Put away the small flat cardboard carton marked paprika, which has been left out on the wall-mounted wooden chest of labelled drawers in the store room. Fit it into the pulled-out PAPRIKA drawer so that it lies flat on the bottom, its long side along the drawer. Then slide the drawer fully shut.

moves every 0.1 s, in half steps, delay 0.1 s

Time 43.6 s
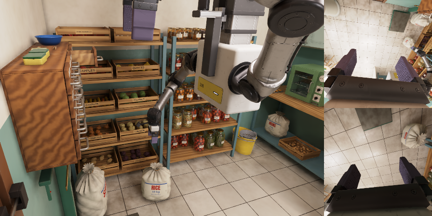C524 R489695562494600496475502597094e530607623 L487510364492600504470494595094e567494368

hold
B500498497
B500493489
B500486478
B500478466
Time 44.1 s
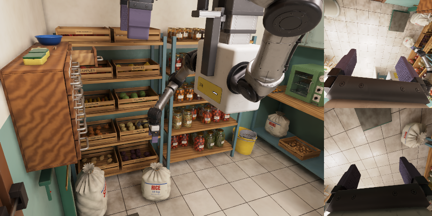C524 R490695565494600496477502597094e531607624 L484510367492600504472494596094e565494370

B501471456
B503465447
B504460439
B506455432
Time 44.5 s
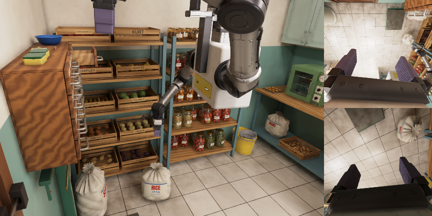C524 R496695589494600497491502600094e543607640 L462510394493600505486494599094e545494383

B509451427
B512448423
B516447421
B520448420
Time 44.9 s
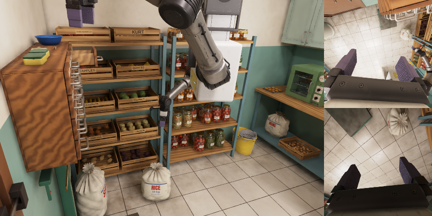C524 R509695624493600498513502599094e566606663 L433510441494600507508494599094e513494411

B522450420
B523454423
B525458428
B525463434
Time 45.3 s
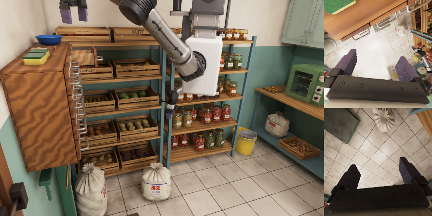C524 R525695657493600500535502594094e590606681 L408511496496600508531494595094e479494449

B524468440
B522474448
B518480458
B514486469
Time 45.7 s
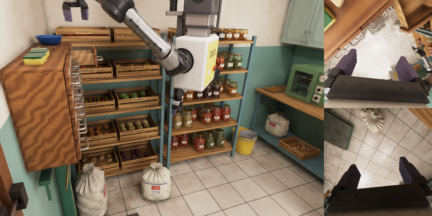C524 R537695676493600501551502586094e607606690 L395510538497600509547494588094e457494482

B509491480
B504496490
hold
hold
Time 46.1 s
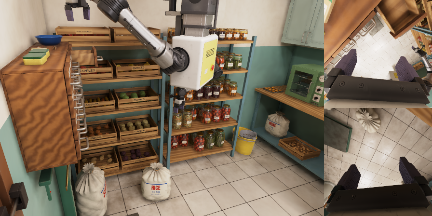C524 R542695681493600502555502583094e614606691 L393511550498600509551494586094e449494494

hold
hold
hold
hold
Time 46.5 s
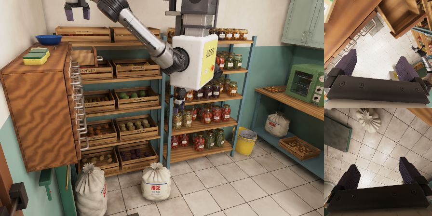C524 R542695681493600502555502583094e614607691 L393510550498600509551494586094e449494494

hold
E511500
E533500
E564501
E596501
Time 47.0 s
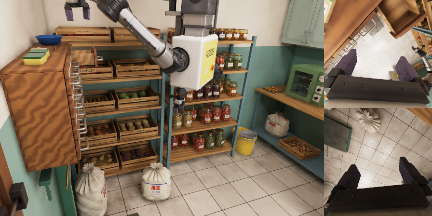C524 R542695681493600502555502583094e614607691 L393510550498600509551494586094e449494494

E624501
E644501
E656501
E657502
